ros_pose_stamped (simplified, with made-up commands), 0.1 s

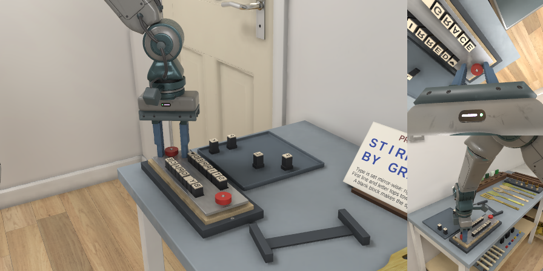R 500 112 43, 0 0 -100, -87 49 0, 38. Base. Camera 284 -720 440, 30 87 -39, 94 -34 -5
pose: {position: {x: 0.5000, y: 0.1122, z: 0.0435}, orientation: {x: 0.507, y: -0.862, z: 0.000, w: 0.002}}
gripper: {position: 0.0381}
base: {forward: 0.0000, left: 0.0000, turn_left: 0.000}

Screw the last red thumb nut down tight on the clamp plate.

pose: {position: {x: 0.5004, y: 0.1127, z: 0.0565}, orientation: {x: 0.508, y: -0.862, z: 0.000, w: 0.003}}
